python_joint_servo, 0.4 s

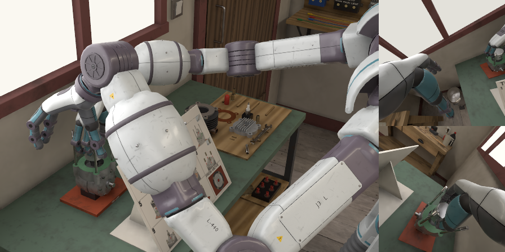R joints 79 13 -63 58 85 -68 -45, 834 72 195, 0 -1 -100, 19 98 -1, 49, tips 21 23 153, 30 91 154, 6 93 154. L joints 57 49 -11 107 50 -100 20, 691 419 439, 0 0 -100, -100 0 0, 119, tips 21 14 152, 30 -130 154, 6 -130 154. Torso joints 549. Base. Camera 178 1207 1038, 25 -82 -51, -95 -31 3
right.servo_j([1.383, 0.233, -1.108, 1.008, 1.490, -1.180, -0.789])
right.gripper.move(0.049)
right.move_thumb(0.021, 0.023, 0.153)
right.move_index(0.030, 0.091, 0.154)
right.move_middle(0.006, 0.093, 0.154)
left.servo_j([0.991, 0.851, -0.197, 1.864, 0.880, -1.753, 0.355])
left.gripper.move(0.119)
left.move_thumb(0.021, 0.014, 0.152)
left.move_index(0.030, -0.130, 0.154)
left.move_middle(0.006, -0.130, 0.154)
torso.move(0.549)
base.move(0.000, 0.000, 0.000)

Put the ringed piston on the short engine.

right.servo_j([1.378, 0.231, -1.107, 1.001, 1.488, -1.175, -0.795])
right.gripper.move(0.034)
right.move_thumb(0.023, 0.047, 0.148)
right.move_index(0.029, 0.076, 0.151)
right.move_middle(0.006, 0.084, 0.152)
